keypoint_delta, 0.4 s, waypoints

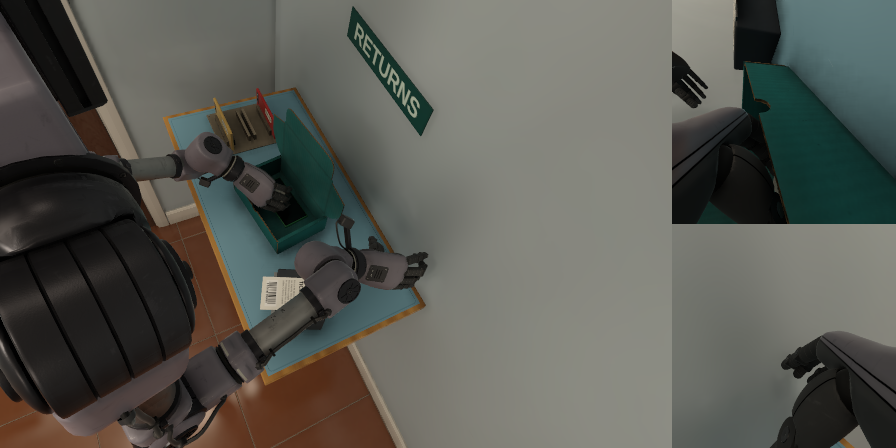R 240 737 371, 42 64 64, 89 -15 -43, 96, tips 15 -12 123, 26 105 124, 5 106 125, -16 106 122, -40 102 103. L -32 881 581, 57 71 42, -60 0 80, 35, tips 15 -22 124, 23 -72 126, 5 -73 125, -12 -65 122, -32 -66 109. Base. Camera 912, 12 86 50, 99 -14 0

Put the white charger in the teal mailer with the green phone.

R500500500 L500499500497500503502500496t500501500i500499500m500499500r500499500l500499500 B500500500
